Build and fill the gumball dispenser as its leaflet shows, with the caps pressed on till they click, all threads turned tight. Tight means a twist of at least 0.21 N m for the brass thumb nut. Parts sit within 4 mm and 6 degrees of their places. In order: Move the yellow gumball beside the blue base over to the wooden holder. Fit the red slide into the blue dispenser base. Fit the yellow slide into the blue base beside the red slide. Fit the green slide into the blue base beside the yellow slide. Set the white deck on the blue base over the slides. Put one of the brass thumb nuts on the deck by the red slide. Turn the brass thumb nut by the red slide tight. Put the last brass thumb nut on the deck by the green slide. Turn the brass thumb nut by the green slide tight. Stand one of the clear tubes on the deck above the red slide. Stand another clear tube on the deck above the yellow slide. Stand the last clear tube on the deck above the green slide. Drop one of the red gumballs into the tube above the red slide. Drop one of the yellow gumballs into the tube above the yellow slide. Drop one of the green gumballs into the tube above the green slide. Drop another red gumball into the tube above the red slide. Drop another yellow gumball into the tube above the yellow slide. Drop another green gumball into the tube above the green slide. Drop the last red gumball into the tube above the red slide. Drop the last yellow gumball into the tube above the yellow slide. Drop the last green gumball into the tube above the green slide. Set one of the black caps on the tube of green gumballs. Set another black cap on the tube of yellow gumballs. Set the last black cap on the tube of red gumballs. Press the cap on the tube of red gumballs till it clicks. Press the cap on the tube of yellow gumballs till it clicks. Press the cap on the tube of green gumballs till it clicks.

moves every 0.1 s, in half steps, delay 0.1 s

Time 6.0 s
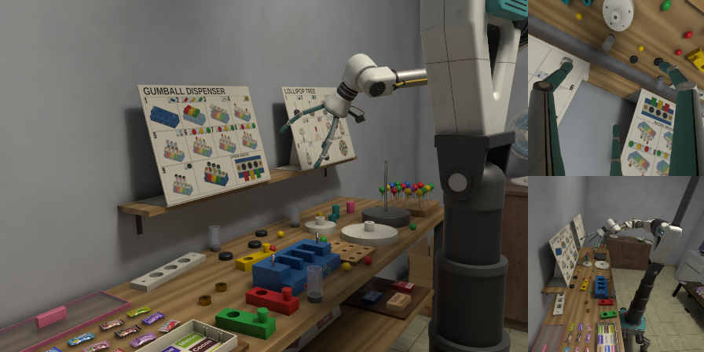C509 R534536600451579536435494424175t500404700i583548700m417548700e662478573

R545516443466512464500e473466516
R545508441468508466500e477464513
R544502439470506468500e481472509
R545498441472504470500e481470509
R543494443476502471500e484472507
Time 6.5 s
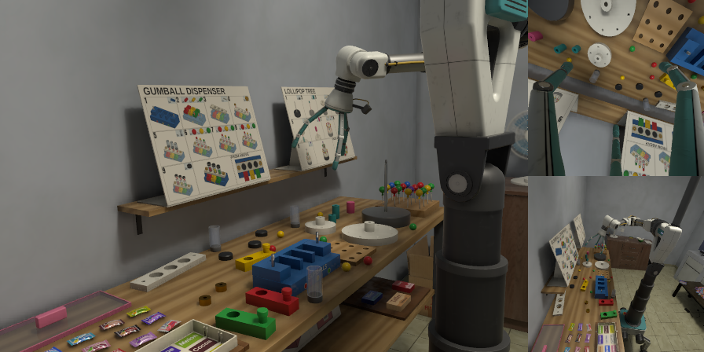C509 R546540587477596517428495431175t500404700i583548700m417548700e655470577

R541492447478500473500e484472507
R537488452480500475500
R533488456485500477500
R530486464487500481500
R524486468489498485500e494482502
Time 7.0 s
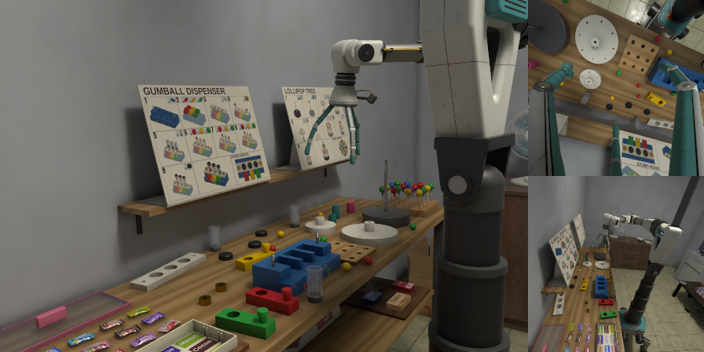C509 R555539577493600505427498432175t500404700i583548700m417548700e652466578

R519488477491498489500
R513492481494498492500
hold
hold
R502498496500500498500
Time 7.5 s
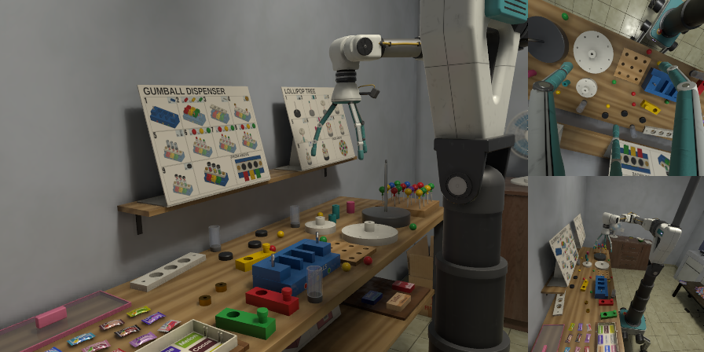C509 R559538573499600500428499431175t500404700i583548700m417548700e650463578

hold
hold
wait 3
R498494494
hold
hold
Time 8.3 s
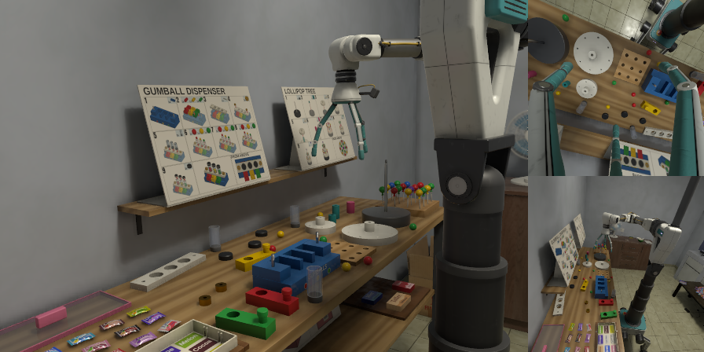C509 R559538573500600500428500431175t500404700i583548700m417548700e650463578

hold
hold
R499510486500496502500t500505500i496498500m504498500
R496526474498490502500t500510500i491495500m509495500
R493546458496482504500t500512500i490494500m510494500
R489560447494476504500t500511500i490494500m510494500
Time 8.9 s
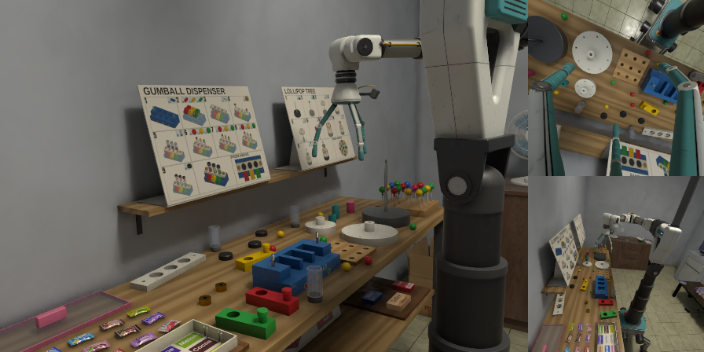C509 R559539572500600499429499429169t500409700i579545700m421545700e650464578

R486572437492470506500t500511500i490494500m510494500
R486578431492468506500t500511500i490495500m510495500
R486582429492468508500t500511500i490495500m510495500
R486584429492468508500t500511500i490494500m510494500
R486584429492468508500t500511500i491494500m509494500e488536499
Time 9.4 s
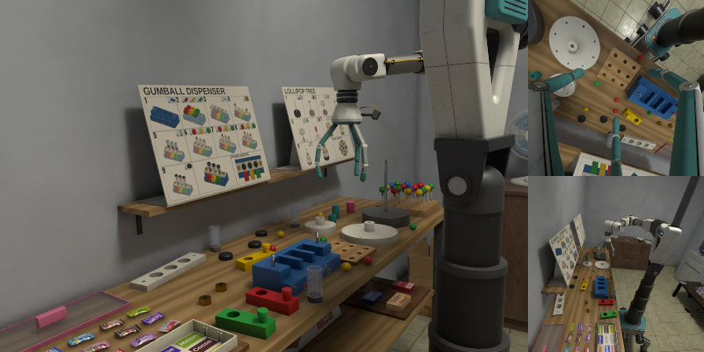C509 R556554559497600494445493417131t500428700i562536700m438536700e648471578

R486584429492466506500t500511500i491494500m510494500
R486582429492466506500t500511500i490494500m510494500
R486582429492468506500t500511500i490494500m510494500
R486582429492468508500t500512500i490494500m510494500
R486582429492468508500t500512500i490494500m510494500
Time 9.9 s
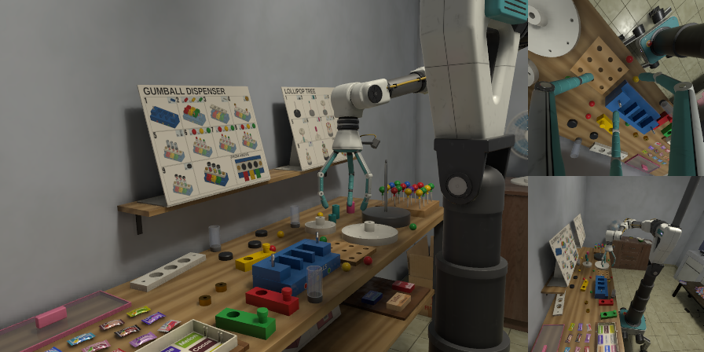C509 R553572544494599487467486407095t500446700i547527700m453527700e643480578

R486584429492468508500t500512500i490494500m510494500
R484582431492468508500t500512500i489494500m511494500
R486578437492470506500t500512500i489494500m511494500
R489568445492474506500t500513500i489494500m511494500
R491558458496482504500t500502500i498499500m502499500
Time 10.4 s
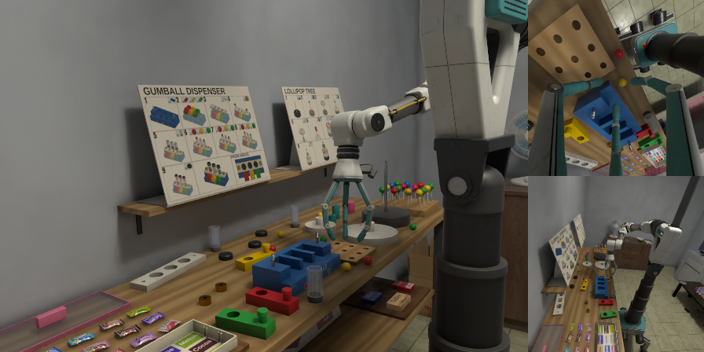C509 R550589530493598480490479403058t500465700i531518700m469518700e636491577

R494544474t500513496i483491495m516490495
R497528486t500503500i497499500m503499500
R500514494t500504500i497498500m503498500
R500504496t500512497i485491496m515492496
Rt500500501i501500501m499500501
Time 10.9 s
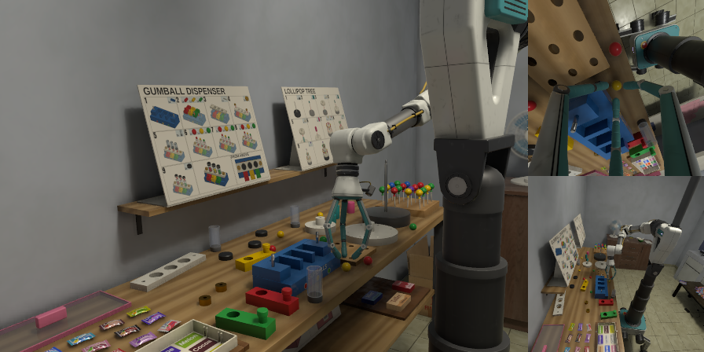C509 R549599524493597477498477403035t500476699i520512699m479512699e632497575

Rt500497501
hold
hold
Rt500499500
hold
hold
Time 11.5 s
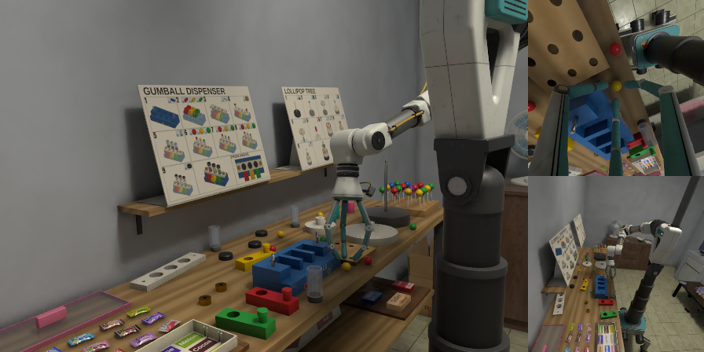C509 R549599524493597477498477403036t500476699i521512700m479512700e633497575

R500508494498498500500
R497520490e492504498
R497528488
R497528490t500502500i497498500m503498500
R500520492t500508500i492495500m508496500
R500512494t500512500i490494500m510494500
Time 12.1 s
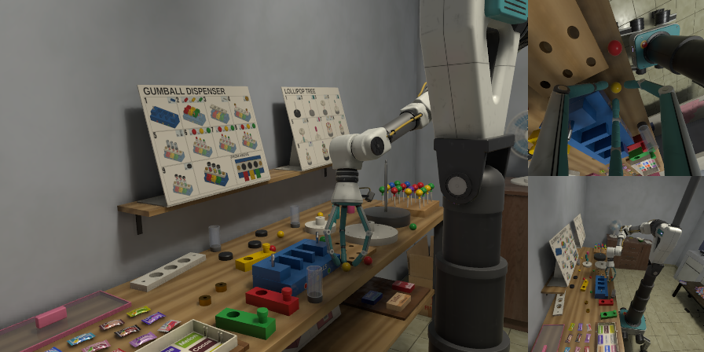C509 R548603523493597476499476403035t500476699i521512700m479512700e631498575

Rt500503499i496498498m505498498
Rt500506498i491495497m509495497
Rt500509496i486492494m514492494
Rt500510497
hold
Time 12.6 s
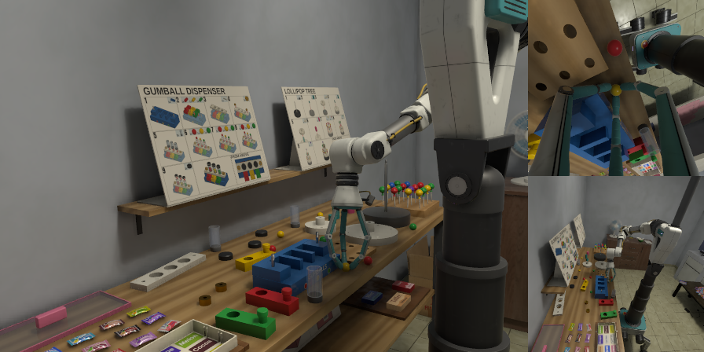C509 R548604523493597476499476403018t500484698i513508699m487507699e631499574

hold
R502480500502500498500
R504462504504500498500
R511454523512500495500
R521462545522500493500
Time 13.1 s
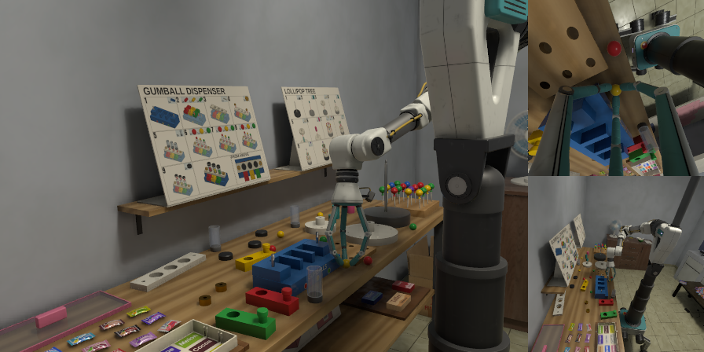C509 R549601523494597477499477403017t500484698i513507699m487507699e631498575

R528474562529500490500
R530486568533500490500
R523500555528500492500
R516512537520500495500
R509514517
